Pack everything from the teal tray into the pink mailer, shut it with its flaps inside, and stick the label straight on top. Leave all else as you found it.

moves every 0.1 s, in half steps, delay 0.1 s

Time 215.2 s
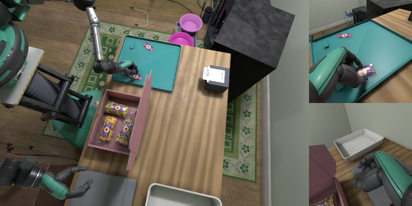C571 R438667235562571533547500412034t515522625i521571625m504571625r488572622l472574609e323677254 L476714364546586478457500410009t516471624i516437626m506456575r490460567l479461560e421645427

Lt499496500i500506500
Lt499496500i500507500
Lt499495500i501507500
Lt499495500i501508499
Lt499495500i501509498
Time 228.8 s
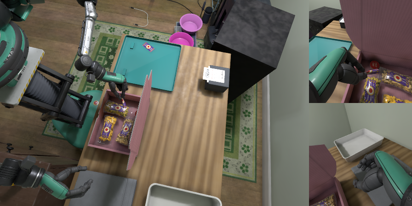C571 R438667235562571533547500412034t515522625i521571625m504571625r488572622l472574609e324677254 L463687313512582444403498477000t517466626i517450625m506456568r490459560l478459554e429637418

L482506395494542498500l501500499e515502443
L484514401494542498500e512504444
L485524410494540498500e509506445
L488540424494534500500m500500499e504512452
L491554442496526500500
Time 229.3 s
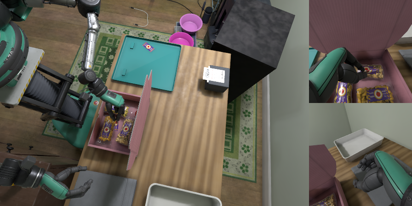C571 R438667235562571533547500412034t515522625i521571625m504571625r488572622l472574609e324677254 L458691288493580440401500512000t517465626i517449626m506456567r490459559l479459553e431638404

L495564465498518499500
L496564483498512499500
L498554495
L500540500t498489497
L500522500t498494498i500502499m500500502r500500501l501500501
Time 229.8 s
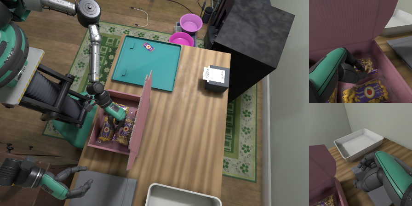C571 R438667235562571533547500412034t515522625i521571625m504571625r488572622l472574609e324677254 L457703283487579440402500521000t517465626i517449626m506456566r490459559l479459553e429645399

L500512500t498504498i499490500m500500505r500500502l501501504
Lt498510499i499483500m500500506r500503504l500501503
Lt499512499i499482500m500500506r500502504
Li499489500l500500502
Li499494500
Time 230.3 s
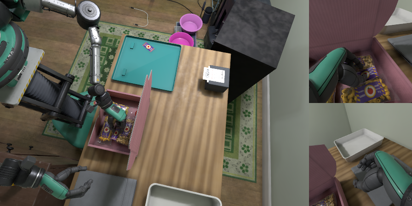C571 R438667235562571533547500412034t515522625i521571625m504571625r488572622l472574609e324677254 L457705283487579440402500521015t515474624i516433625m506456573r490461564l479460557e429646399

Lt500501500i499496500r500499501l500500502
Lr500499501
Lr500499501
hold
hold
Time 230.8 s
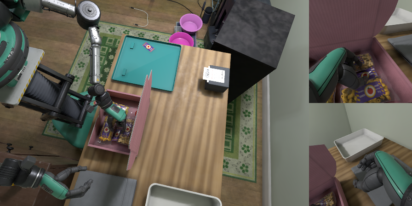C571 R438667235562571533547500412034t515522625i521571625m504571625r488572622l472574609e324677254 L457705283487579440402500521019t515476624i515429625m506456574r490460566l478460559e429646399

Li499499500
hold
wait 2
Li500500501
hold
hold
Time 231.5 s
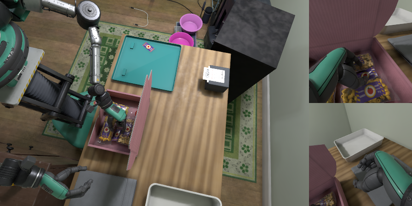C571 R438667235562571533547500412034t515522625i521571625m504571625r488572622l472574609e324677254 L457705283487579440402500521019t515476624i515429626m506456574r490460566l478460559e429646399

L502500501
L501494503i500500499e505486504
L501482507
L503466514
L504452521
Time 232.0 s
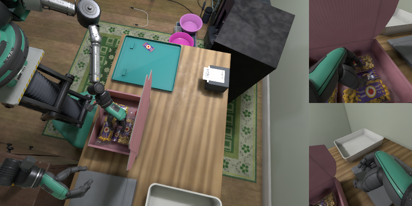C571 R438667235562571533547500412034t515522625i521571625m504571625r488572622l472574609e324677254 L457701284487579440402500521018t515476624i515430625m506456574r490460566l478460559e430643401

L507440531500498500500
L510440545502494501500t500506500i500495500e510458545
L514450562504488502500t500509500i500491500e506458554
L516464578506484502500e498466564
L518478594506480502500t500505500e487476575
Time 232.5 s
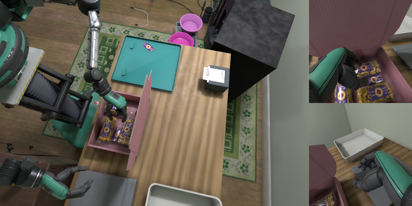C571 R438667235562571533547500412034t515522625i521571625m504571625r488572622l472574609e324677254 L460688297491580441401499514030t515484624i515422625m506456574r490460566l478460559e431634413

L521488606506478502500e478478580
L522494610507478503500e474478580
L522496610507478503500e469478576
L523496609507476503500e466480573
L523496609507476503500e463478569
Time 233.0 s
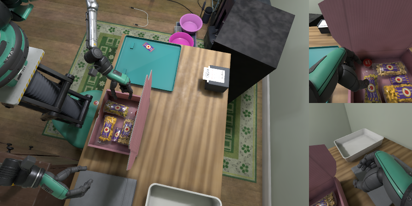C571 R438667235562571533547500412034t515522625i521571625m504571625r488572622l472574609e324677254 L467685327502583445400497491032t515486624i515421625m506456574r490460566l478460559e424629432

L523500609507476503500e461480564
L524504609508476501500e458480561
L525508608508476501500e456484553
L526514606507476503500e456486549
L526520606507476503500e458486543
